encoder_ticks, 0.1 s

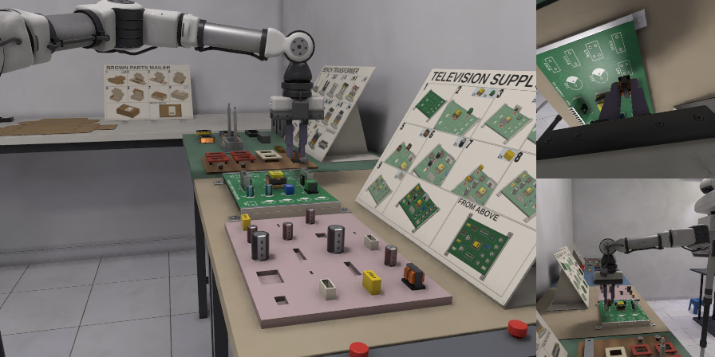R joints -73 100 101 76 77 82 -99, 732 360 85, -1 0 -100, 99 15 -1, 16. Torso joints 614. Base. Camera 659 -623 279, 1 97 -25, 100 -1 0
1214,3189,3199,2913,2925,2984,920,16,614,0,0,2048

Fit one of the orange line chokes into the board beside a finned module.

1218,3172,3215,2897,2935,2968,892,0,614,0,0,2048
